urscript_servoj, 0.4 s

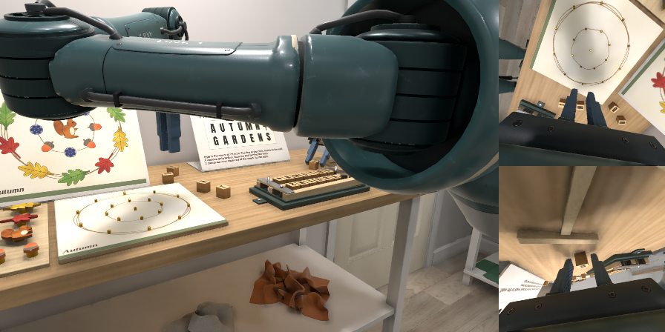R joints 79 30 -79 50 -54 92 -94, 552 -148 22, -30 67 -68, -92 -39 2, 34. L joints 94 58 -77 97 -85 105 -31, 464 302 119, -1 -2 -100, 95 30 -1, 18. Torso joints 276. Base. Camera -133 480 234, 83 -49 -25, -51 -86 2
servoj([1.3712, 0.5222, -1.3743, 0.8690, -0.9476, 1.6058, -1.6348]) # right
rq_move(177) # right
servoj([1.6353, 1.0039, -1.3519, 1.6992, -1.4779, 1.8265, -0.5472]) # left
rq_move(214) # left
set_torso([0.276])
set_base([0.000, 0.000, 0.0000])

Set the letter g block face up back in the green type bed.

servoj([1.4542, 0.5495, -1.4069, 0.9631, -0.9754, 1.5990, -1.3832]) # right
set_base([0.000, 0.000, 0.0001])
